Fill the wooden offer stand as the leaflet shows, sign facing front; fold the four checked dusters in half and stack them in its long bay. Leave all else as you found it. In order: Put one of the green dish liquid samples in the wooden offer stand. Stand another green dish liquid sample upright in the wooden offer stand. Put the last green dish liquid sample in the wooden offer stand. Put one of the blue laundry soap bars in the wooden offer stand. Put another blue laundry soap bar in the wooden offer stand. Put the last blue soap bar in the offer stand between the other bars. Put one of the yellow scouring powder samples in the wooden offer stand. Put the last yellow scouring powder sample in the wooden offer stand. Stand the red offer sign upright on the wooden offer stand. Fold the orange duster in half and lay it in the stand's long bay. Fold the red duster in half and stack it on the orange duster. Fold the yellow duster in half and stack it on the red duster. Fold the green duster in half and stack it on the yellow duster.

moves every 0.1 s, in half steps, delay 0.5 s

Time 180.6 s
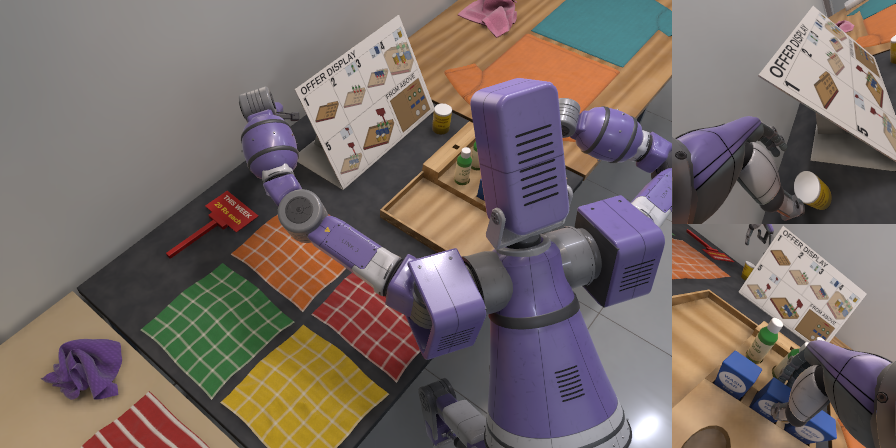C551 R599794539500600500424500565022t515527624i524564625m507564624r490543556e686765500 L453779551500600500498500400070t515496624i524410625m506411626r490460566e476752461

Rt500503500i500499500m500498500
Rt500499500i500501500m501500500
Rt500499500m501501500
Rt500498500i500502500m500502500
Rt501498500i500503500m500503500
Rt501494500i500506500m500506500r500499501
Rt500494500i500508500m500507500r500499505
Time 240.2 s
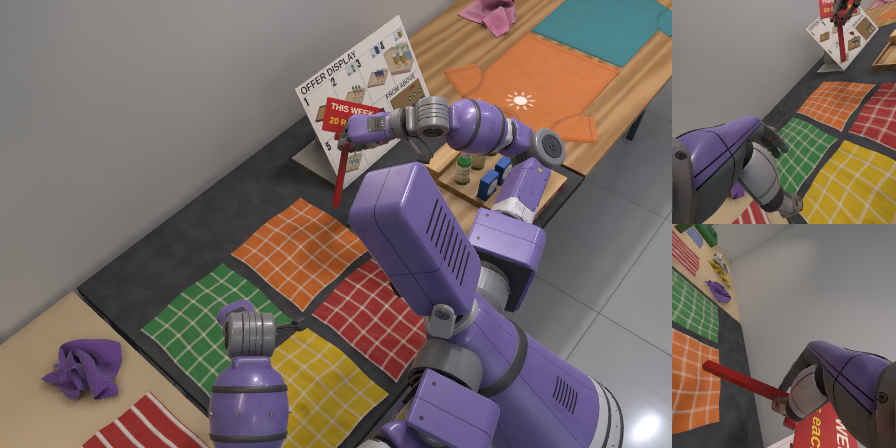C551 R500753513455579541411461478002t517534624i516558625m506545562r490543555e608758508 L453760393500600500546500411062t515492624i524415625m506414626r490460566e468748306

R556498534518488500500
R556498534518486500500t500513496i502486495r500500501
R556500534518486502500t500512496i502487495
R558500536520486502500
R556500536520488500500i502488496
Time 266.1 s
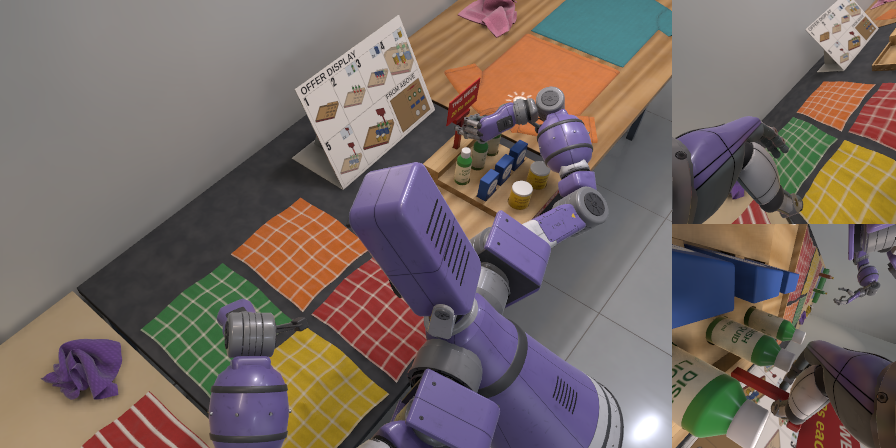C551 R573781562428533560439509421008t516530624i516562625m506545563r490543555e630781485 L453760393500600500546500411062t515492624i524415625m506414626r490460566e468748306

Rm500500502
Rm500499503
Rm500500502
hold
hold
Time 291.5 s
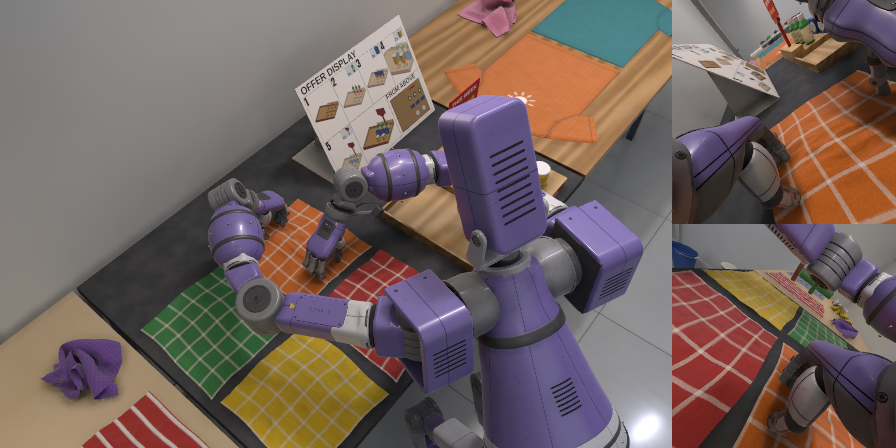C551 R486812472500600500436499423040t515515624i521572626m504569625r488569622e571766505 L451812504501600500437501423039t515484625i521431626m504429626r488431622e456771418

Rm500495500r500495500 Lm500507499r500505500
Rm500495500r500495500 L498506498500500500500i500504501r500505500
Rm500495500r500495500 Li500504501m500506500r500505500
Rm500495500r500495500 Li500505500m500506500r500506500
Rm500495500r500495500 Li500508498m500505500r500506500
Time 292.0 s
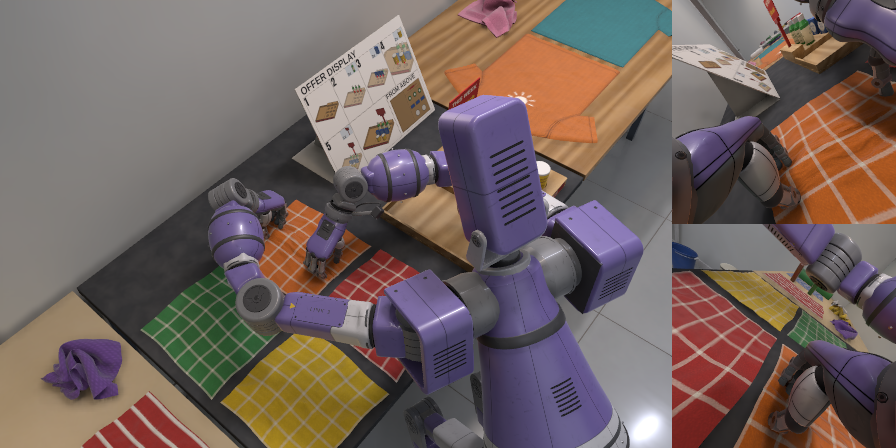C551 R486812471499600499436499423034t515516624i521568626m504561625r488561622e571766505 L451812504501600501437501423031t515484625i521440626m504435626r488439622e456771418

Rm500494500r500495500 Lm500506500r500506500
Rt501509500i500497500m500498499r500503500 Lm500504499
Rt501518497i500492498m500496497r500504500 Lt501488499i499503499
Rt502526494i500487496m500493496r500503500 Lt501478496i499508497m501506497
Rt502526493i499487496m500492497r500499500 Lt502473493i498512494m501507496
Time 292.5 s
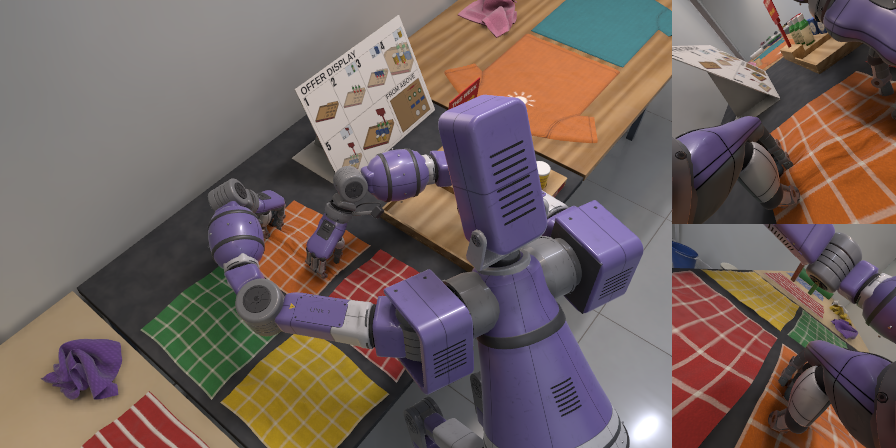C551 R486813472499600499436499423030t515516624i521568626m504555625r488554622e571766505 L451812504501600501437501423023t515482624i521446626m504443626r488446622e456771418

Rr500497500 Lt502479494i498511495m501509497
Rt501509498i500495499m501495499r500496500 Lt501481494i498510495
Rt500508498i500494499m501494499r500496500 L500502500m500505499
Rt500508498i500493499r500496500 Lt501481494m500505499
Rt500509497i500492498 Lt502481494i499512494m500505498
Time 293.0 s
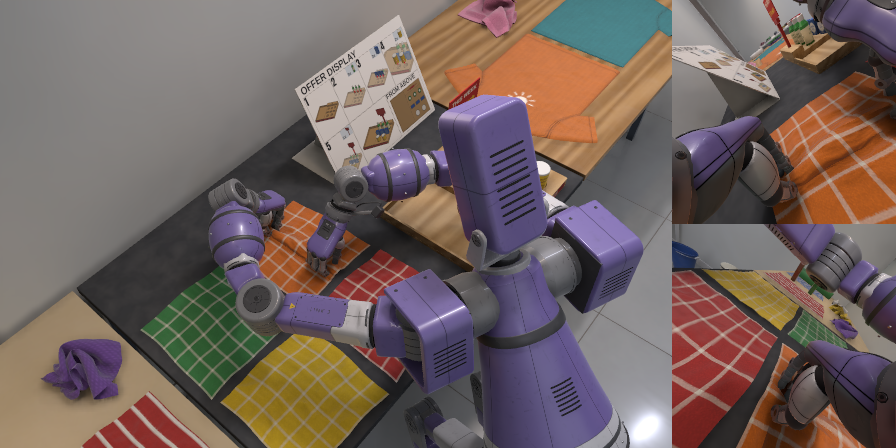C551 R486813472499600499436499423017t515525624i521562624m504551624r488554622e572766505 L452812504501600501436501423011t515476624i521454624m504447625r488452622e456771418

Rt500510496i500492497
Rt500510496i499492497 Lt502481494m501505498
Rm500497498
Rt501509497i499492497 Lt502481493
Rt499492505i501503502m500504502
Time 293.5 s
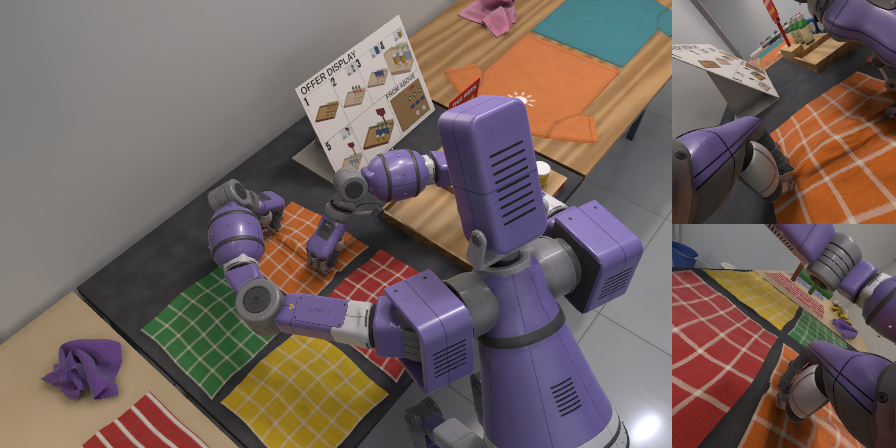C551 R486813472499600499436499423000t517542620i521553623m504545624r488549622e571766505 L451813504501600501437501423000t515467623i520454624m504454624r488453622e456771418

Rt499495504i501500501
Rt499497503i501499501
R500500500t499501502i500497501 L500500500
Rt499502501
Rt499503500i500495499
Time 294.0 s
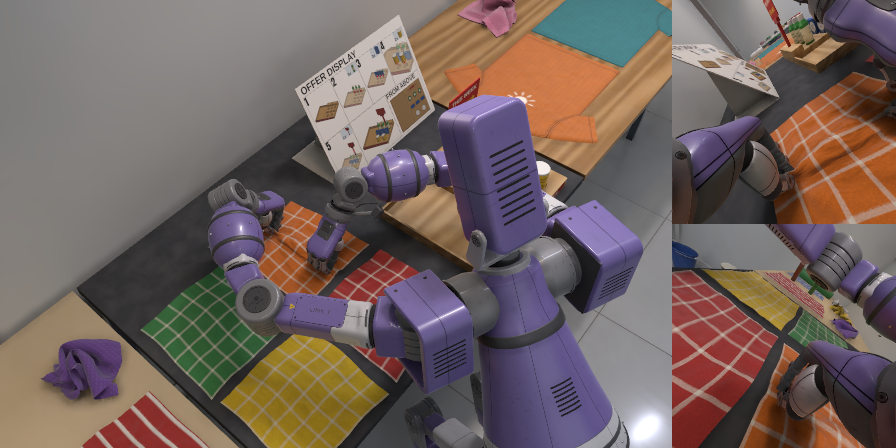C551 R486813472499600499436499423000t516544620i520553624m504542623r488547622e571766505 L451813504501600501437501423000t515466623i520453624m505455624r488453622e456771418

Rt499505500i500494498
hold
Rt499505499i499496499m500499500
Rt500513495i498489496m500497498
Rt501522491i498483493m500494496
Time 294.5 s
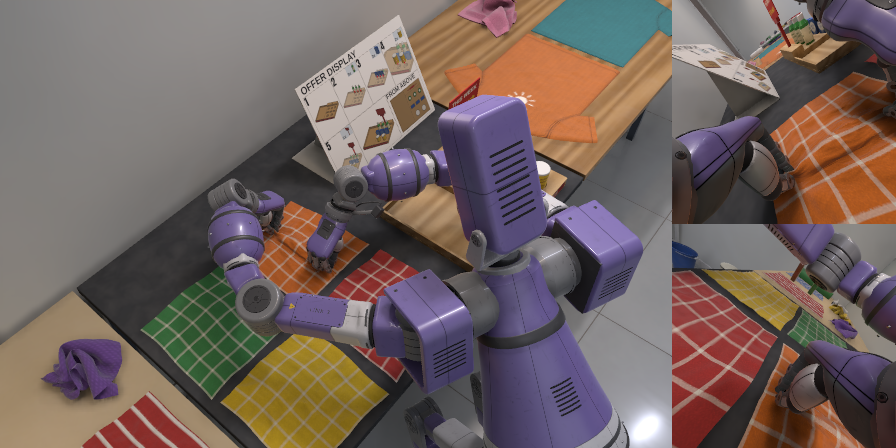C551 R486812472499600499436499423000t516542625i521552626m504546625r488547622e572766506 L451813504501600501437501423000t515466623i520453624m505455624r488453622e456771418

R498500500t502526489i498482492m501494496 L500498500
R498496500 L500494500
R500490500 L498490500
R500488500 L498486500
R500488500 L500486500
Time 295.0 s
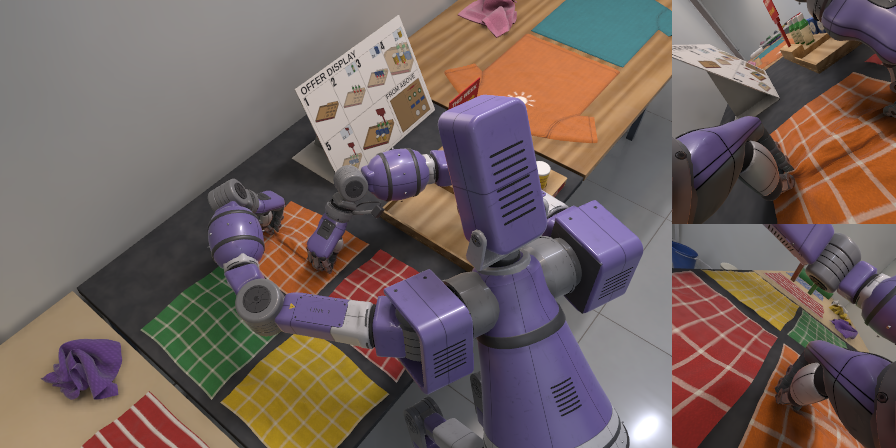C551 R486812472499600499436499423000t516543625i521552626m504546626r488547622e572766506 L451813504501600501437501423000t515466623i520453624m505455624r488453622e456771418

R500486500 L500488500
R500486500 L500488500
R500488500 L500488500
R500488500 L500488500
R500490500t500498500i501498499m499505501r500504500 L500490500
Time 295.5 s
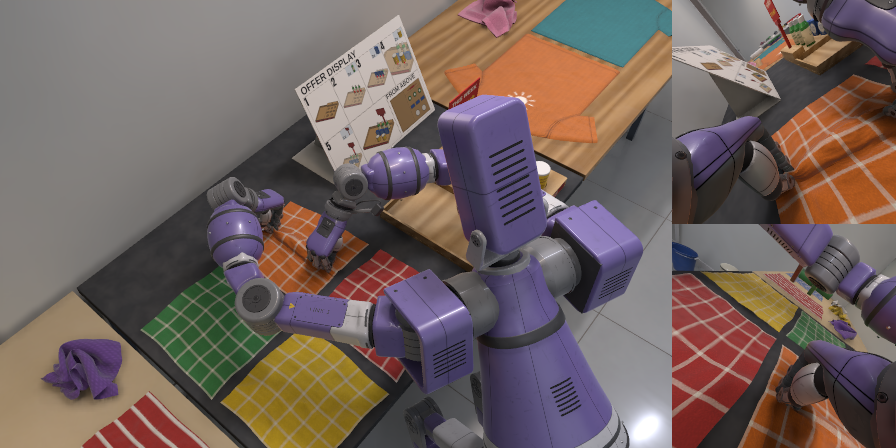C551 R486811472499600499436499423000t515545625i520552626m505545625r488547622e571765506 L451811504501600501437501423000t515466623i520453624m505455624r488453622e456771418

L500494500
R500498500
Rt500506498i499494498m499501500
Rt500506498
Rt500504499i500496499m500500499
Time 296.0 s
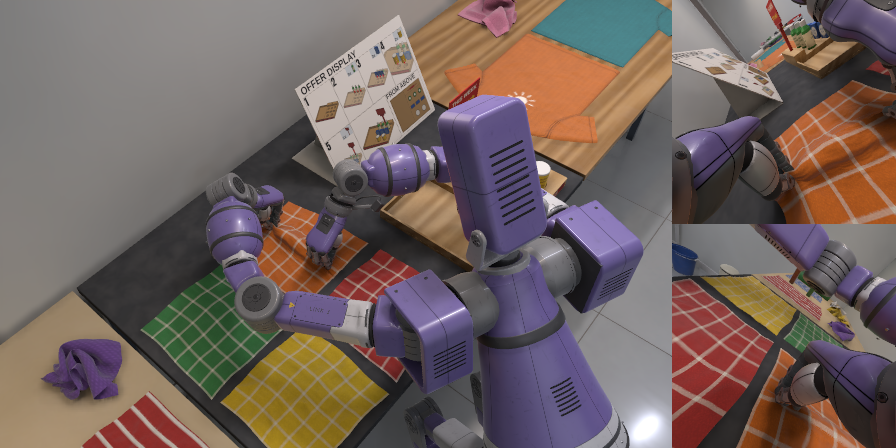C551 R486807472499600499436499423000t515545625i520553626m505545625r488547622e571763506 L451807504501600501437501423000t515466623i520453624m505455624r488453622e456769418

Rt500503499
hold
hold
hold
hold
hold
hold
hold
Ri499497499
hold
hold
hold
hold
hold
hold
Ri500497499
hold
Rt500503499
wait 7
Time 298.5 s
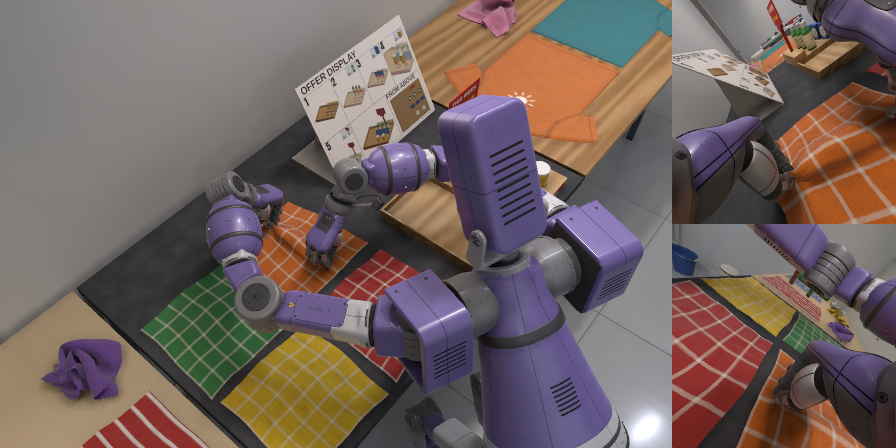C551 R486806472499600499436499423000t515543625i522553626m504550624r488551622e571763506 L451806504501600501437501423000t515466623i520453624m505455624r488453622e456769418

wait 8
Rt500503498
hold
hold
Rt500504498
R500498500t500504499i500497499 L500498500
R500494500 L500494500
R500488500t500504499 L500486500
R500480500 L500478500
R500470500 L500470500
R500464500e502472500 L500464500
R500460500e498458498 L500460502
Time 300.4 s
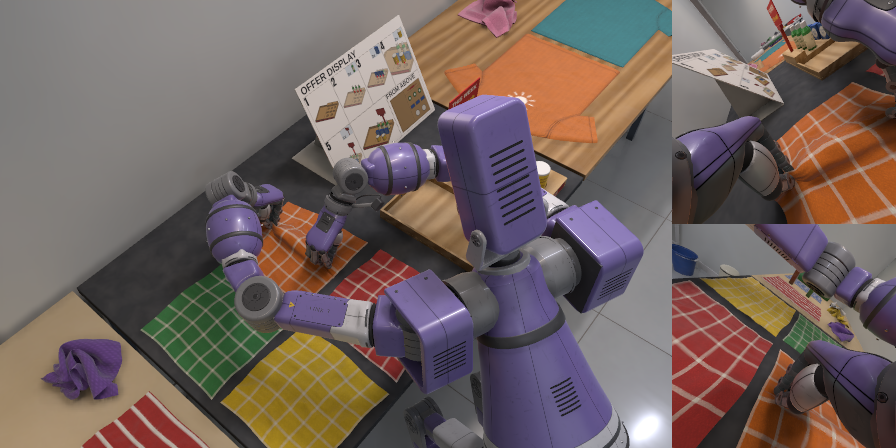C551 R486806472499600499436499423000t515543624i522552626m504550624r488551622e571763506 L451806504501600501437501423000t515466623i520453624m505455624r488453622e456769418

R500460500e499458496 L500460500
R500458500 L500458500
R500462500 L500462500
R500460500 L500460500
R500460500e497462493 L502460500
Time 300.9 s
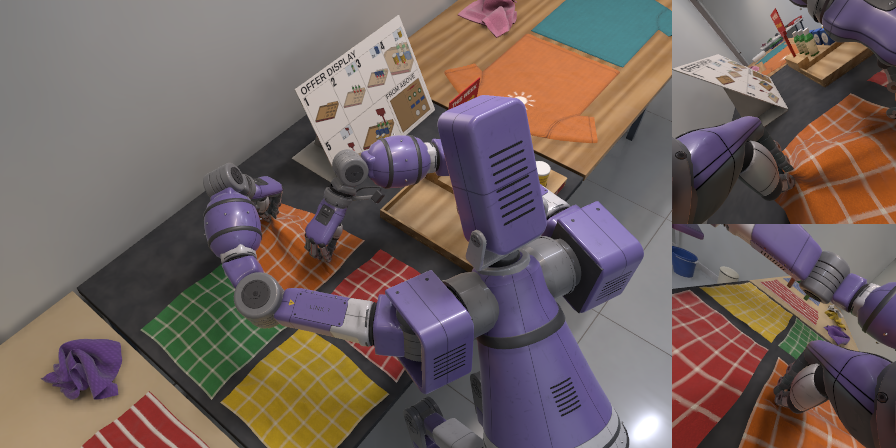C551 R486799472499600499436499423000t515543624i522552626m504550624r488551622e571759505 L451799504501600501436501423000t515466623i520453624m505455624r488453622e456767419

R500458500e499458494 L500458500
R500458500e500470492 L500458500
R500460498e498474491 L500458500
R500462500 L500460500e504478511
R500462500 L500462500e505474507
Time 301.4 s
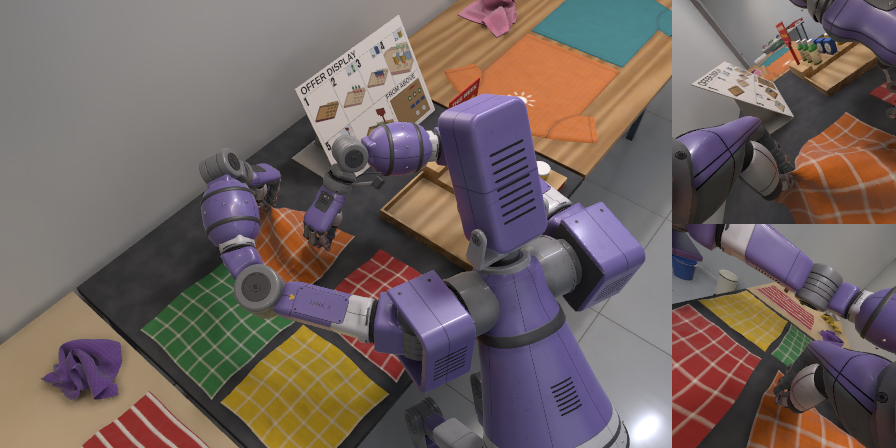C551 R486788472499600499436499423000t515543624i522552626m504550624r488551622e571751504 L451788504501600501437501423000t515466623i520453624m505455624r488453622e456762421

R500464500 L500464500e504476509
R500476500 L500474500e505488505
R498480500e500480492 L500480502
R500488500e501482494 L500488500
hold
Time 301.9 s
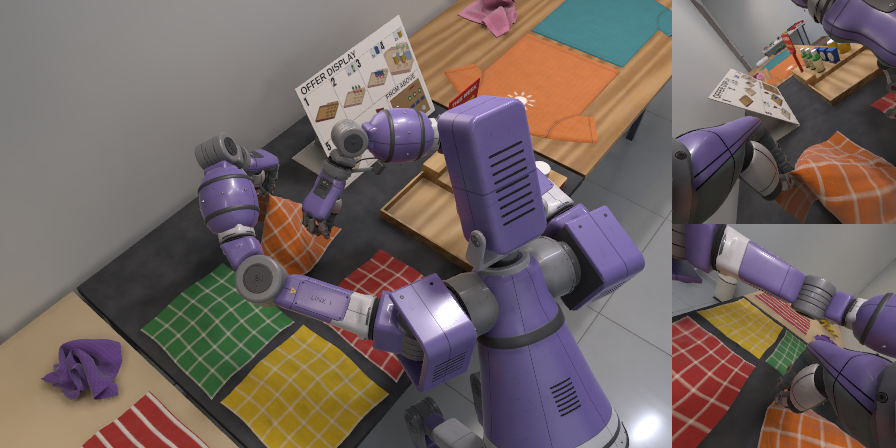C551 R486776472499600499436499423000t515543624i522552626m504550624r488551622e571741502 L451776504501600501436501423000t515466623i520453624m505455624r488453622e457757424

hold
hold
hold
hold
hold
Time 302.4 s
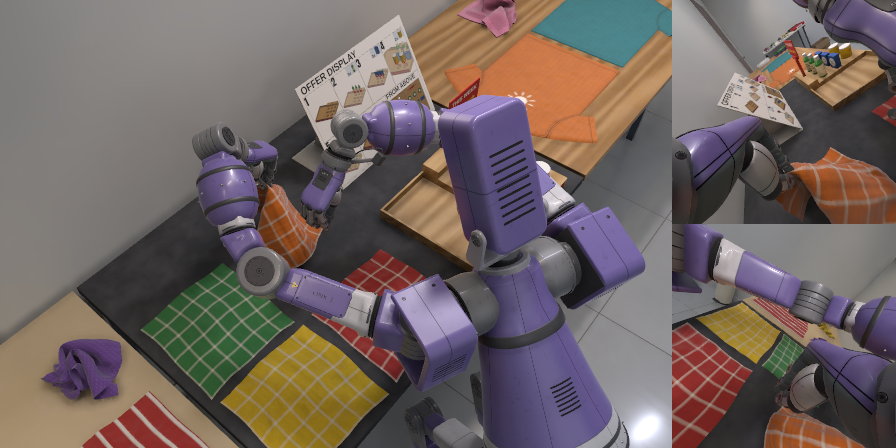C551 R486771472499600499436499423000t515543624i522552626m504550624r488551622e571737500 L451771504501600501437501423000t515466623i520453624m505455624r488453622e458753426

hold
R498500502t500499500i500502500m500505502r499505501 L498504502
R498502502t499481502i502519502m499519503r499518502 L495508503
R495508503t499463501i502532501m499537502r499536500 L493512507502500502500
R493510505t500461499i499536499m500536499r501530500 L490518510
R493512507 L485522511501500504500
R491514506t500489498m501510498r501511498 L483526511501500504500
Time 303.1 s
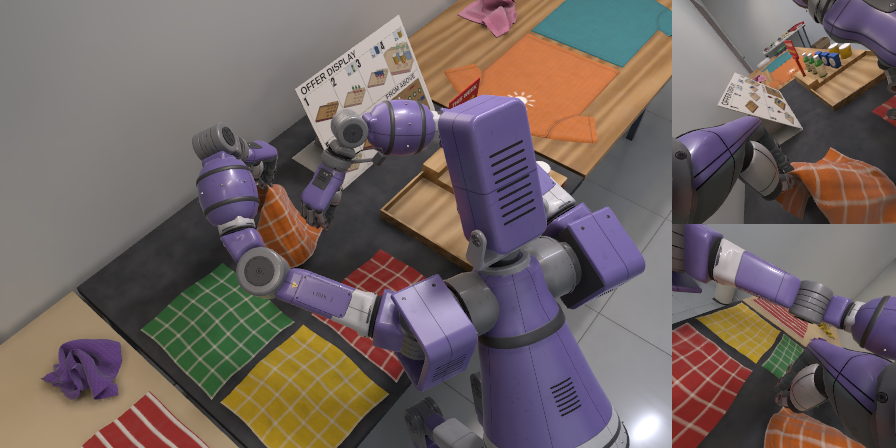C551 R486771472499600499436499423000t515543624i522552626m504550624r488551622e571736500 L451771504501600501437501423000t515466623i520453624m505455624r488453622e458753426

R491514506t500497500i499503499 L485526513503500505500
R491514506 L485526513
R490516508 L485526513504500503500m500505497
R488518508 L485528511503500505500
R486522509 L486528509503500505500
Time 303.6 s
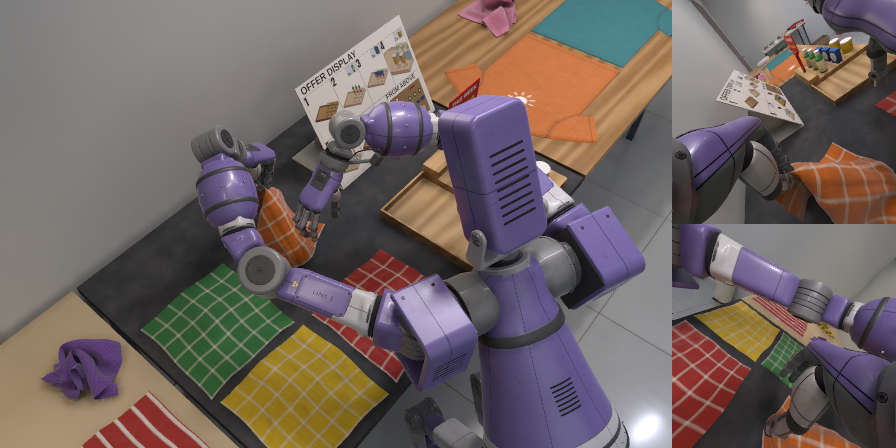C551 R484773473499600499436499423070t515504625i522589626m504589626r488586623e570738500 L449775506499600501436500423000t515466623i520453624m505455624r488453622e458754427

R485524511 L488528510
R483526515 L487530512504500503500
R483528515 L488530510503500505500
R481528512 L488530508503500505500
R481528512 L490530508
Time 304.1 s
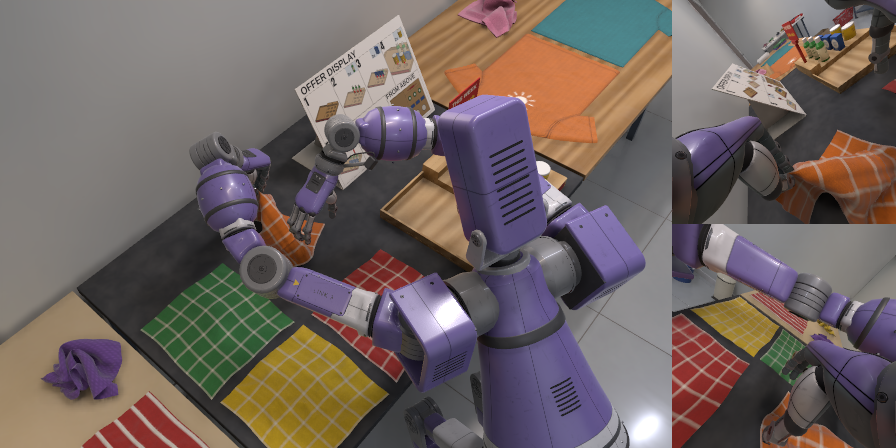C551 R482777475499600499436499423076t515501625i521592625m504592625r488593621e567741499 L444782509495600504436500423000t515466623i520453624m504455624r488453622e459757429

R483528511 L492530509502500502500
R485528513 L493532507502500502500
R488526510 L493528505504500503500e497508493
R488526508500502500500 L495524503
R491526506 L497516504502500502500
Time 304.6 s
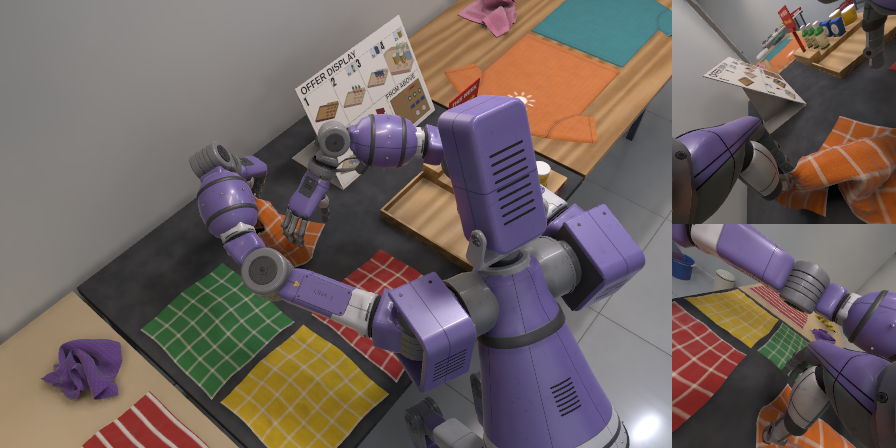C551 R478784478500600499436499423076t515501625i521592625m504592625r488593621e562746496 L441789512492600506436500423000t515466623i520453624m504455624r488453622e459761430

R493526507502502500500e495504495 L499512504
R493526505e493506494
R493524505502502500500
R495522505
R495518505500502498500
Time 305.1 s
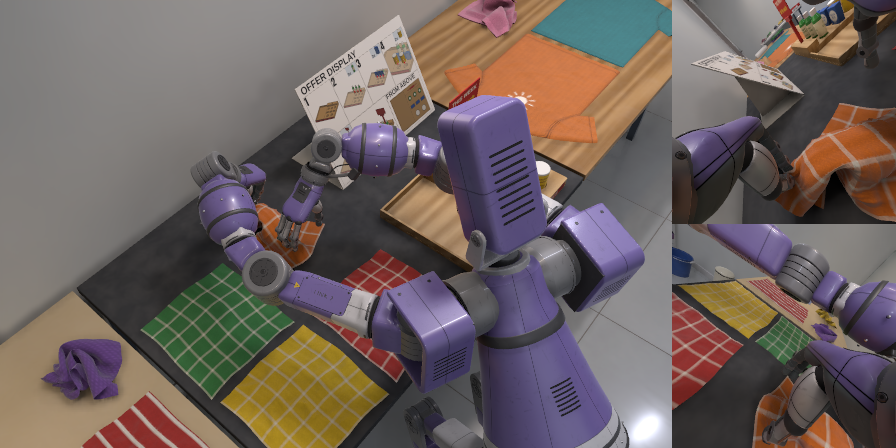C551 R473791481500600499436499423076t515501625i521592625m504592625r488593621e558751493 L439797514490599508436500423000t515466623i520453624m504455624r488453622e459763430

R497514504
R498508500
R498504502
hold
R500500500
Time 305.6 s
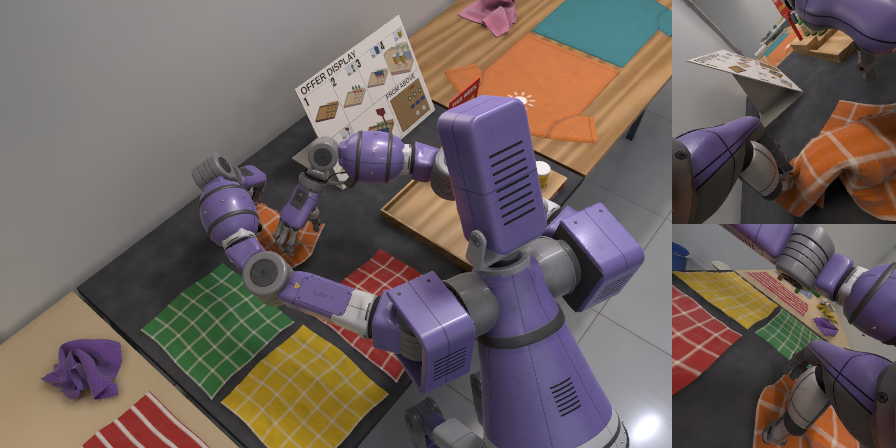C551 R471799483499600500435500424076t515501625i521592625m504592625r488593621e557754491 L439799514489599509436500423000t515466623i520453624m504455624r488453622e459764430

hold
Rt500502500i500497500m500497500r500497500
R500502500502500502500t500504500i500495500m500495500r500495500
R498506502503500505500i500495500m500495500r500495500
R497514504507500507500t500504500i500496500m500496500r500495500
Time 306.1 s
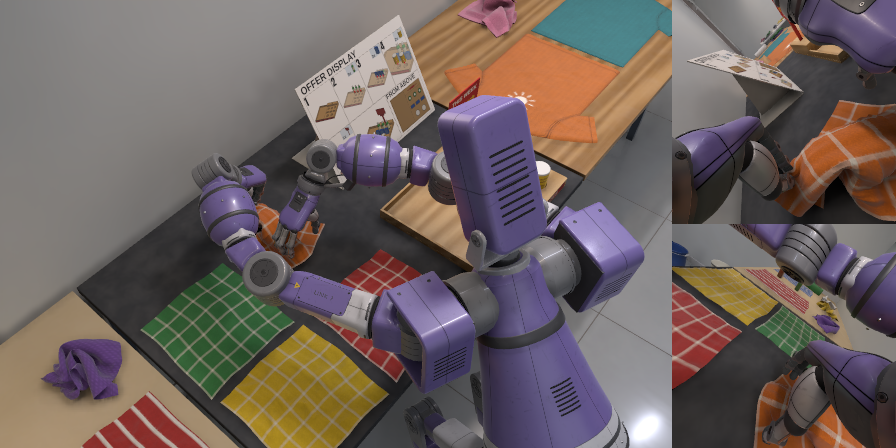C551 R471801483500600500434500425076t515501625i521592625m504592625r488593621e555756490 L439799514489599509436500423000t515466623i520453624m504455624r488453622e459764430

R497520505510500510500t500504500
R497520505510500512500t500502500i500498500m500499500
R497520504508500510500t500509500i500494500m500497500
R498520502505500505500t500501500i500499500m500499500
R498518502502500502500t500508500i500495500m500497500r500494500
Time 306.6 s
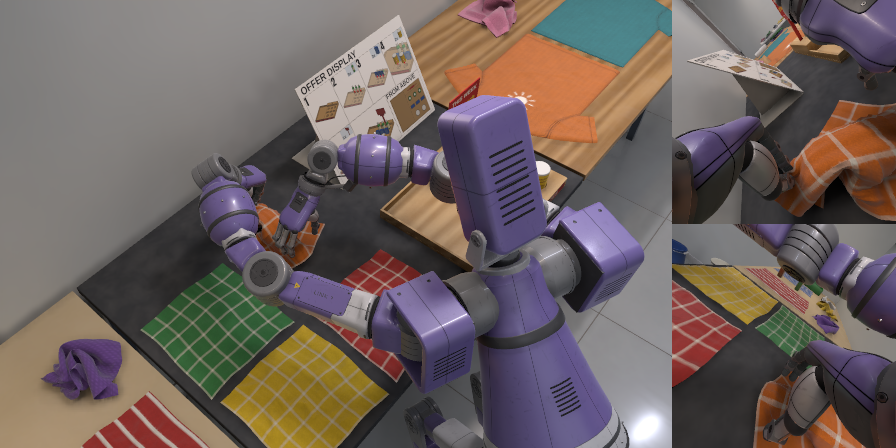C551 R470801483499600501434500425070t515503625i521589625m504589625r488589621e556756491 L439799514489599509436500423000t515466623i520453624m504455624r488453622e459764430

R498518502t500497500i500503500m500501500r499500500
R500518502r500501500
R500516500
R500514500
R498510500r500501500
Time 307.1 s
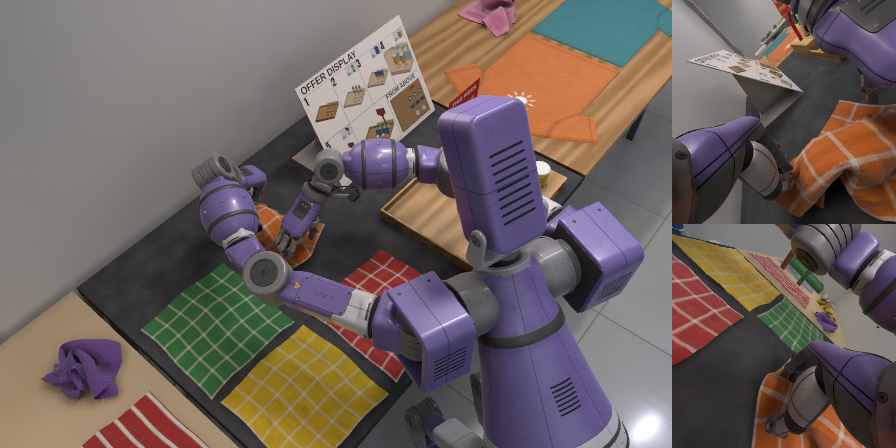C551 R469807485490599509434500425057t515511625i521582625m504584625r488586621e560758496 L439799514489599509436500423000t515466623i520453624m504455624r488453622e459764430

R498506500
hold
hold
hold
Rt500504500i500496500m500496500r500495500
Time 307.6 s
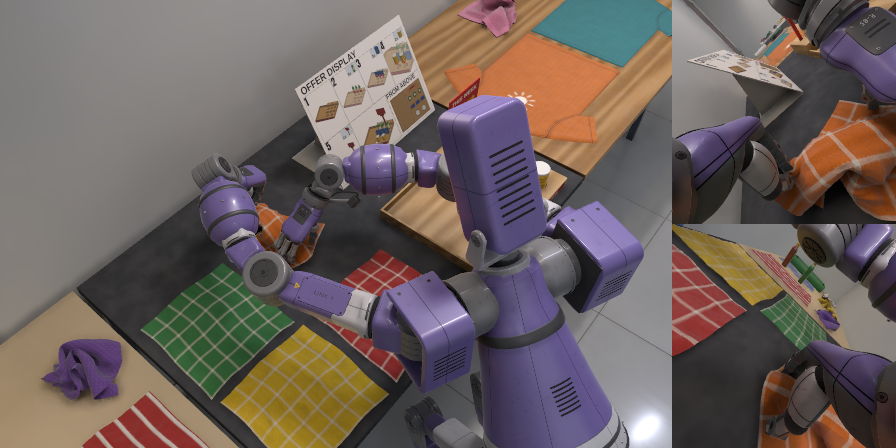C551 R469812485490599509434500425062t515509625i521585625m504585625r488585621e560760496 L439799514489599509436500423000t515466623i520453624m504455624r488453622e459764430

Rt500509500i500490500m500490500r500490500
Rt500511500i500488500m500488500r500488500
Rt500511500i500488500m500488500r500488500
R502502502t500510500i500488500m500488500r500488500
Rt500510500i500487500m500489500r500489500
Rt500510500i500493500m500495500r500495500
Rt500505500i500492499m500497500r500497500
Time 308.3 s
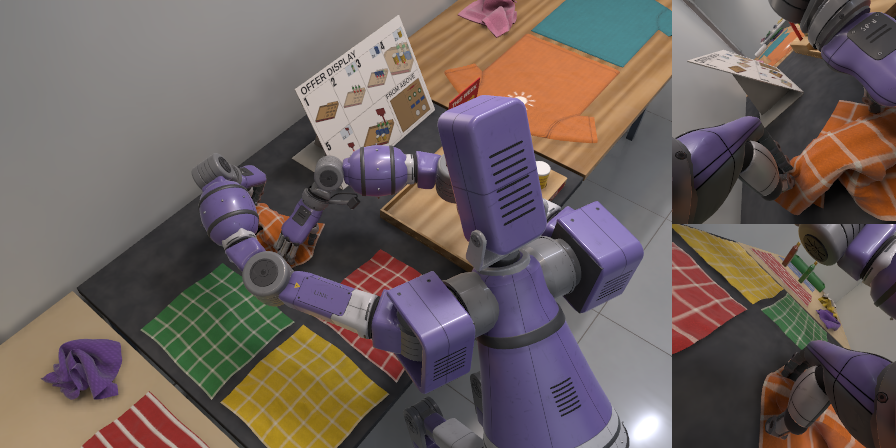C551 R469812485490599509434500425055t515512625i521582625m504581625r488581621e560761496 L439799514489599509436500423000t515466623i520453624m504455624r488453622e459764430

Rt500502499r500497500
Rt501510497i500489498m500495499r500493500
Rt502517494i500486496m500494498
R500502500t501516495m500494498
Rt500507498i499494498m500497499r500497500
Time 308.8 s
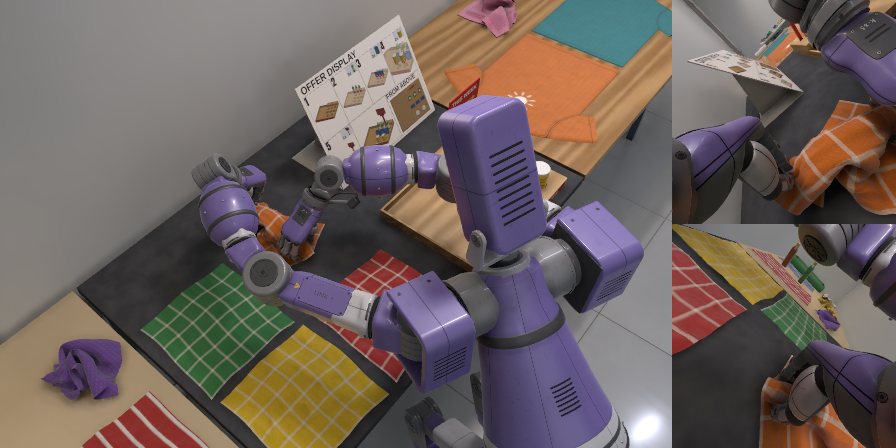C551 R469812485490599509434500425023t515528625i521567626m504564625r488564622e560761496 L439799514489599509436500423000t515466623i520453624m504455624r488453622e459764430

Rt500500501i499499500
Rt500497501i500500501m500501501r500498500
Rt500496501r500498500
Rt500496501m500500501r500498500
Ri500501500r500498500
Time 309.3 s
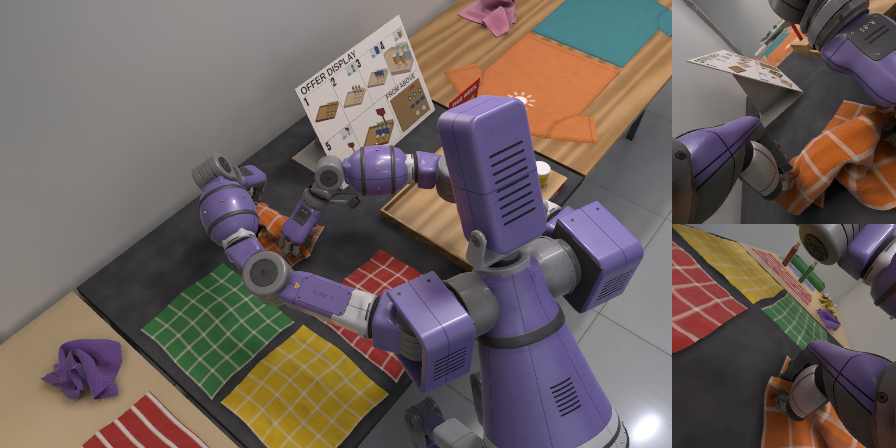C551 R469812485490599509434500425000t516541621i521555623m504558624r488558622e560761496 L439799514489599509436500423000t515466623i520453624m504455624r488453622e459764430

Rt500497501
hold
Ri500501501m500501500
Rt500498501i500501501
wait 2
Rr500499500
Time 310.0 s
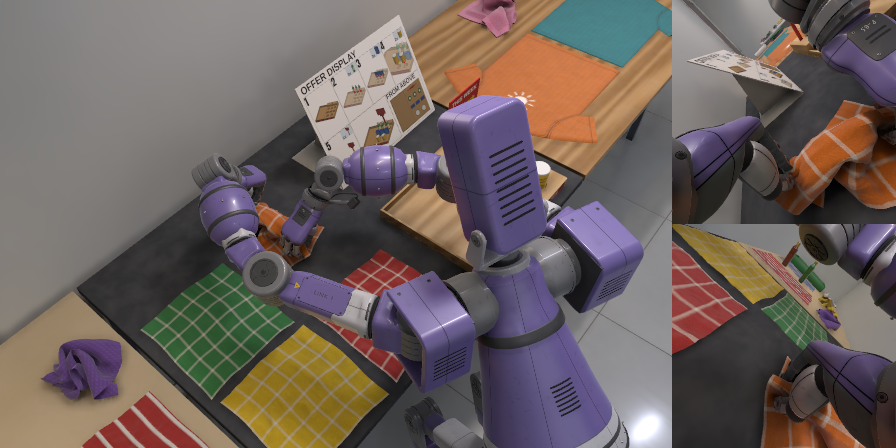C551 R469812485490599509434500425006t516536623i521556624m504557625r488553622e560761496 L439799514489599509436500423000t515466623i520453624m504455624r488453622e459764430

Rt500504499i500499500m500498500
Rt501511497i500495498m500496499
Rt502519493i499491496m500494498
Rt502519493i499490496m500494498r500499500
hold
Ri500490496
Rt502516493i500488496m500497499r500499500
Rm500496499r500498500
hold
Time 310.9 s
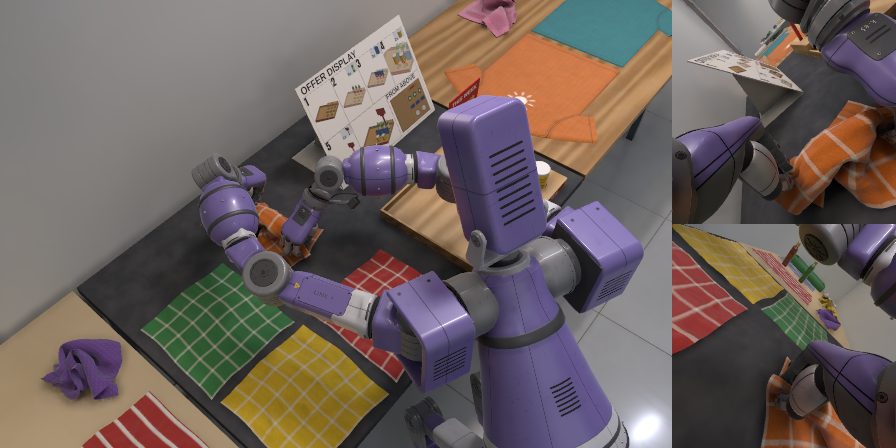C551 R469812485490599509434500425000t516541622i520554624m504554623r488553622e560761496 L439799514489599509436500423000t515466623i520453624m504455624r488453622e459764430

Rt502517493i499488495
Rm500496498r500499500
hold
Ri499487495
hold
Rr500499500
Rt502518493
hold
R500500500
R500498500m501496498
R502494498m501495498 L500498498
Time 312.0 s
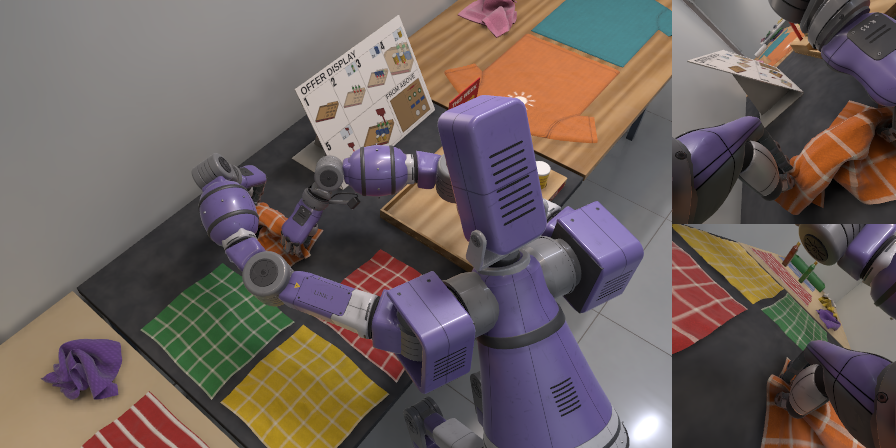C551 R469812485490599509434500425000t516542623i522554625m504552624r488550622e560761496 L439799514489599509436500423000t515466623i520453624m504455624r488453622e459764430

R502492498r500499500e505488503 L500496498
R503488496 L502494498498500498500
R503486496i498486494 L502494498
R505486497 L502494498498500498500
R505486497 L502494498
R505484497t501518492 L505494497498500498500
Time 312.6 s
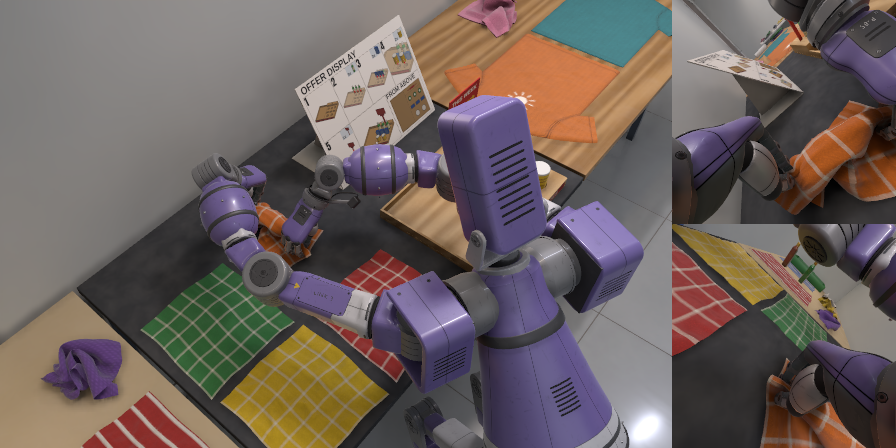C551 R469811485490599509434500425000t516542623i522554625m504552624r488549622e560761496 L439799514489599509436500423000t515466623i520453624m504455624r488453622e459764430

R505482495 L503492496
R507480493 L503488495498500498500
R510478492498500498500 L507486493
R510476490496500497500 L509484494496500497500
R510474490496500497500 L508480491
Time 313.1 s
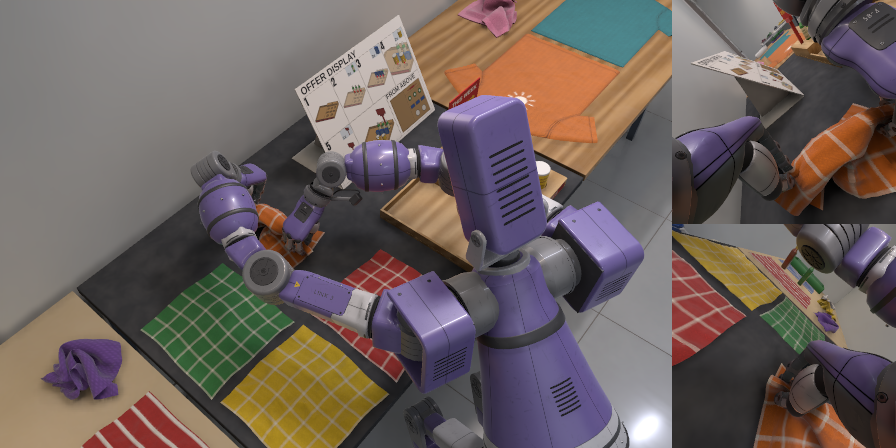C551 R470808484490599509434500425000t516542623i523554625m504551624r488548622e561758497 L439798513491599508436500423000t515466623i520453624m504455624r488453622e459763430

R512474490496500497500 L508478491498500498500
R513474488497500495500 L510480492498500498500
R513474488497500495500e506478501 L510480492496500497500
R513472488497500495500e504478501 L508478491496500497500
R512470490496500497500e506480501 L508476491499500496500
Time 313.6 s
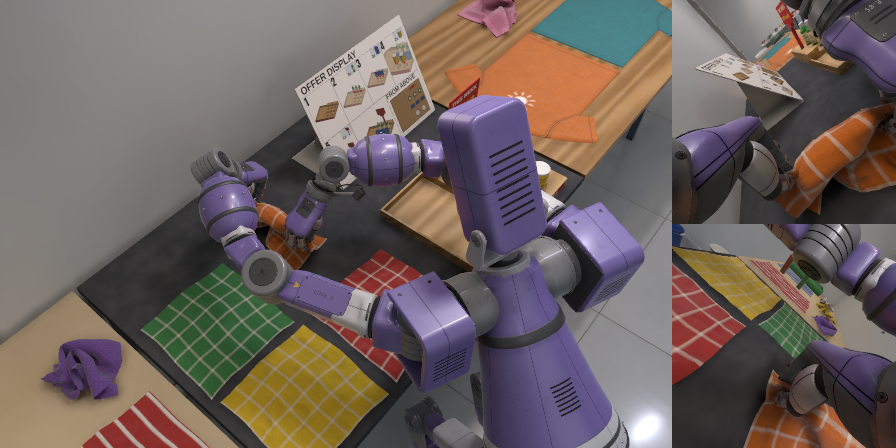C551 R472802482491599508434500425000t516542623i523554625m504551624r488548622e563754498 L441794512493600505436500423000t515466623i520453624m504455624r488453622e459762430

R512468490496500497500 L510472492499500496500
R512468490496500497500 L512470492498500498500
R512468490497500495500 L512474492496500497500
R512462490497500495500 L510468492496500497500
R512464490496500497500 L510468492
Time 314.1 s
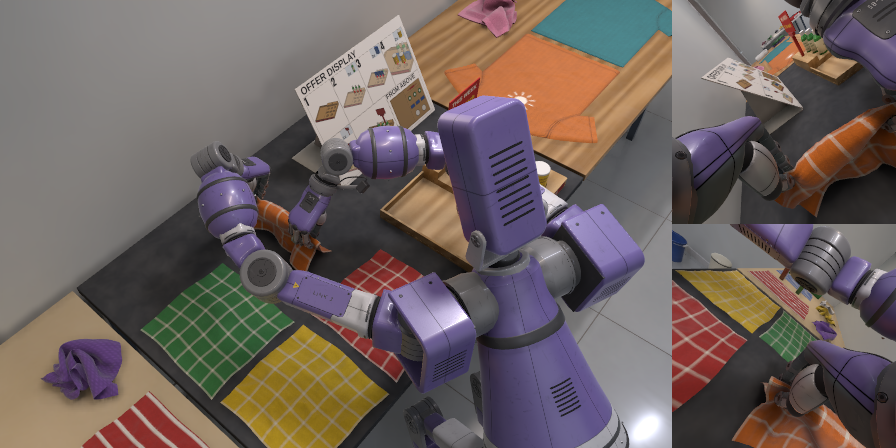C551 R476795479495600505434500425000t516542623i523554625m504551624r488548622e565749499 L444788509496600503436500423000t515466623i520453624m504455624r488453622e458760429

R512468492496500497500 L510470492498500498500
R510472492 L508476491
R507478493498500498500 L505482495498500498500
R505486497498500498500 L503488496
L502494498
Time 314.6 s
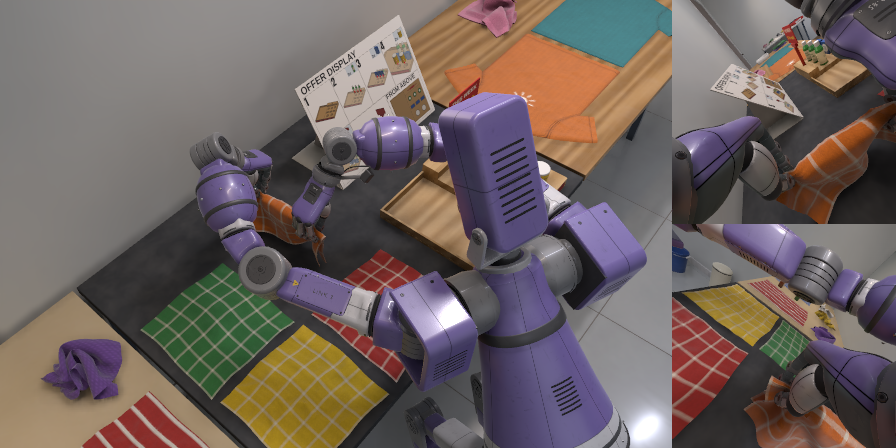C551 R480785476498600502434500425000t516542623i523554625m504551624r488548622e567744499 L447780507498600501436500423000t515466623i520453624m504455624r488453622e458756428

hold
R500500498
hold
hold
hold
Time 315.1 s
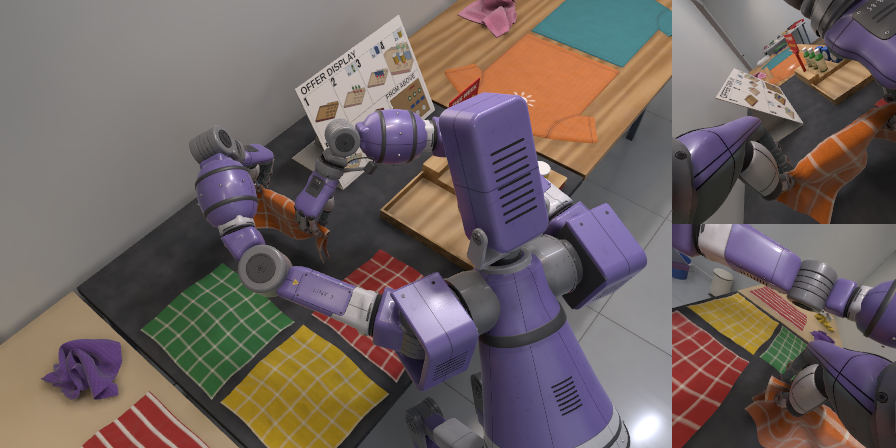C551 R482779474500600500434500425000t516542623i523554625m504551624r488548622e568741500 L448775505500600500437500423000t515466623i520453624m504455624r488453622e458754427

hold
hold
hold
hold
hold
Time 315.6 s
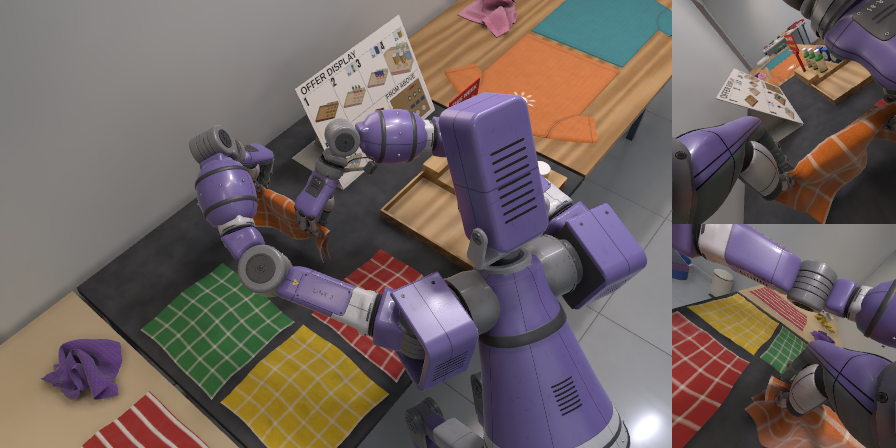C551 R482779474500600500434500425000t516542623i523554625m504551624r488548622e568741499 L448774505500600500437500423000t515466623i520453624m504455624r488453622e458754427

B499499500
B494495502
B483487505
B472479507
B465474509
B463472510
B466474510
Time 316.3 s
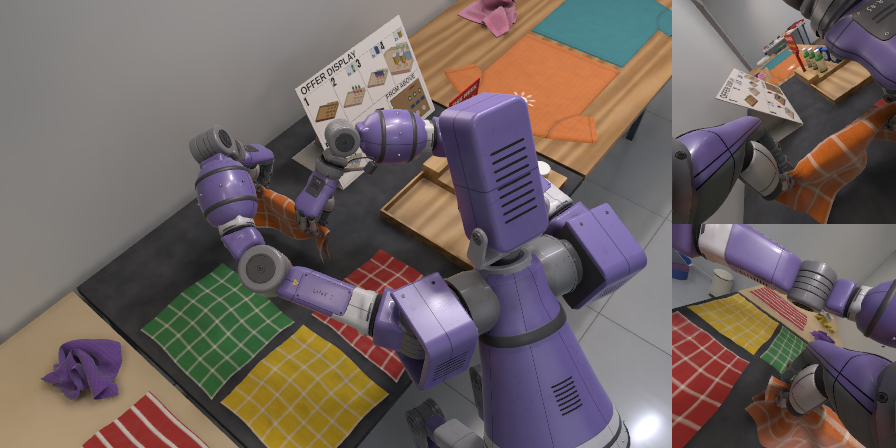C551 R482779474500600500434500425000t516542623i523554625m504551624r488548622e568741499 L449775505500600500437500423000t515466623i520453624m504455624r488453622e459754427

B474480507
B485489504
hold
L495504503
hold
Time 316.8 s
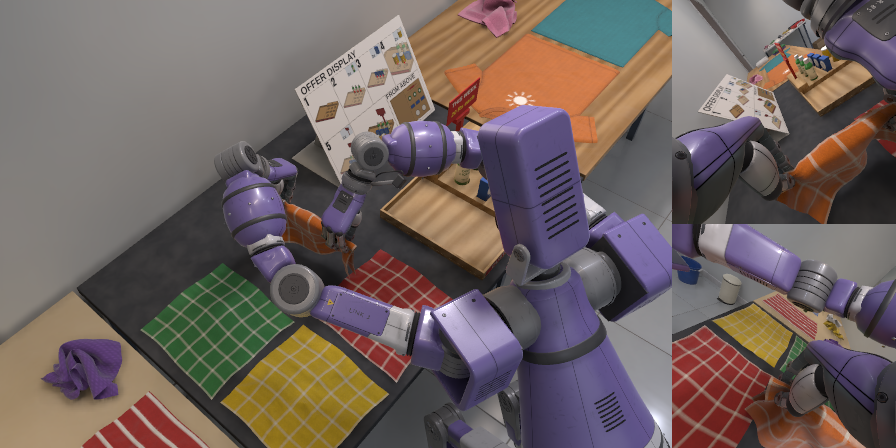C551 R499779462500600500437500423000t516542623i523554625m504551624r488548622e582741491 L464774491500600500439500421000t515466623i520453624m504455624r488453622e475754416

hold
hold
hold
hold
hold
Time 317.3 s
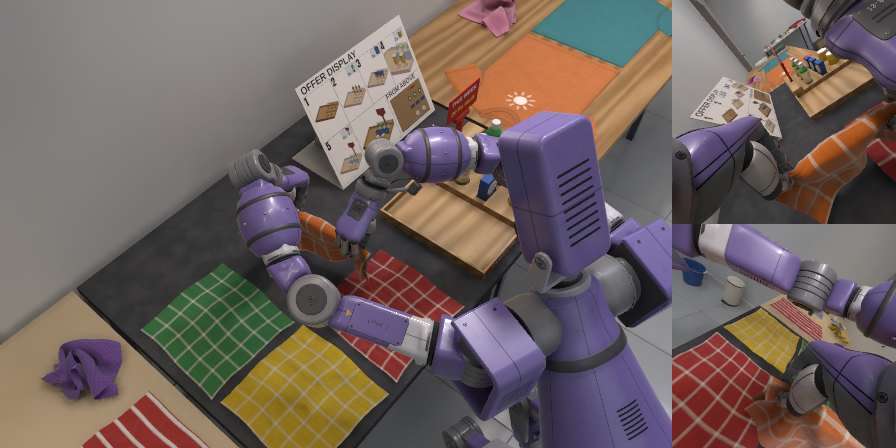C551 R504779458500600500437500422000t516542623i523554625m504551624r488548622e589741487 L469775487500600500440500420000t515466623i520453624m504455624r488453622e483754410

hold
hold
hold
hold
hold
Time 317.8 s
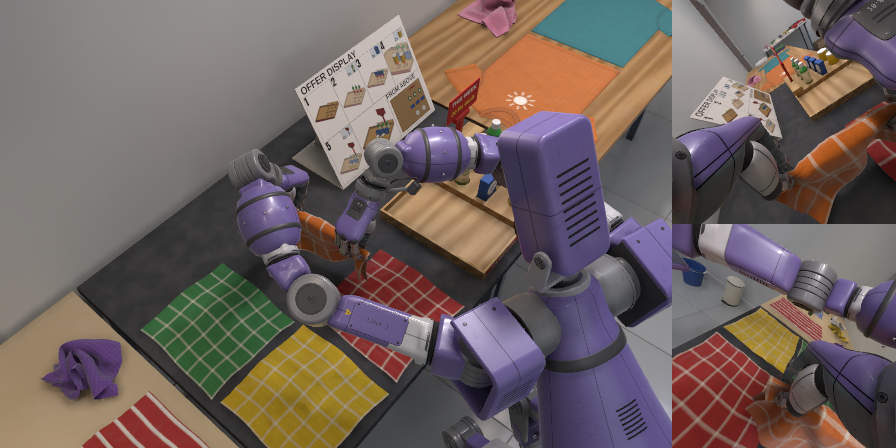C551 R504779458500600500437500422000t516542623i523554625m504551624r488548622e588741487 L469775487500600500440500420000t515466623i520453624m504455624r488453622e483754410

hold
hold
hold
hold
R508500502 L508500502e498510502
